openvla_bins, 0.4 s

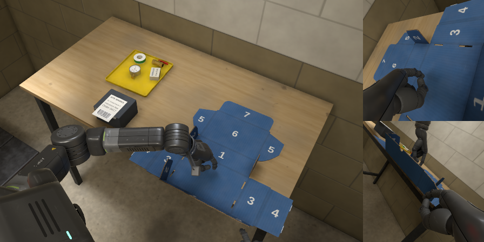R 197 390 1005, -2 26 97, -3 -97 26, 0, tips 33 78 95, 29 110 121, 5 40 64, -10 38 59, -22 38 54. L 49 160 1134, -19 62 76, -89 21 -40, 0, tips 32 -78 94, 29 -110 121, 6 -40 64, -10 -37 59, -22 -37 55. Base. Camera 1870, 0 -64 -77

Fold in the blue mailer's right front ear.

128 128 130 128 128 128 0 128 128 128 128 128 128 128 128 128 128 128 128 128 128 128 128 129 128 128 127 129 0 128 128 128 128 128 128 128 128 128 128 128 128 128 128 128 128 128 128
